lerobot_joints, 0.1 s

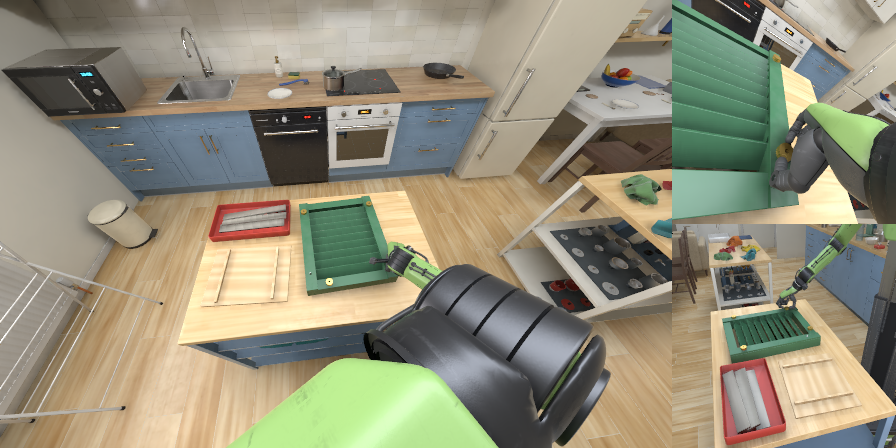R joints -23 38 97 -55 71, 336 -447 54, 0 0 -100, 65 -76 0, 15, tips 19 27 105, 17 69 108, 7 44 72, -10 41 64. Torso joints 920. Base. Head -35 52. Camera 112 -44 818, 51 -35 -79, -57 -82 0
{"j1.pos": -23.1, "j2.pos": 38.3, "j3.pos": 97.2, "j4.pos": -55.0, "j5.pos": 71.2, "grip.pos": 16, "thumb_x.pos": 18.8, "thumb_y.pos": 26.8, "thumb_z.pos": 105.4, "index_x.pos": 17.4, "index_y.pos": 69.4, "index_z.pos": 107.6, "middle_x.pos": 6.5, "middle_y.pos": 44.2, "middle_z.pos": 71.8, "ring_x.pos": -10.0, "ring_y.pos": 41.5, "ring_z.pos": 63.8, "t1.pos": 920.0, "forward.pos": 0.0, "left.pos": 0.0, "turn_left.pos": 0.0, "pan.pos": -34.9, "tilt.pos": 51.9}

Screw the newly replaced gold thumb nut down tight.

{"j1.pos": -23.1, "j2.pos": 38.3, "j3.pos": 97.2, "j4.pos": -55.1, "j5.pos": 71.2, "grip.pos": 13, "thumb_x.pos": 6.0, "thumb_y.pos": 28.9, "thumb_z.pos": 105.4, "index_x.pos": 29.3, "index_y.pos": 66.3, "index_z.pos": 107.7, "middle_x.pos": 6.5, "middle_y.pos": 44.2, "middle_z.pos": 71.1, "ring_x.pos": -9.9, "ring_y.pos": 41.5, "ring_z.pos": 63.5, "t1.pos": 920.1, "forward.pos": 0.1, "left.pos": 0.0, "turn_left.pos": 0.0, "pan.pos": -34.8, "tilt.pos": 51.9}
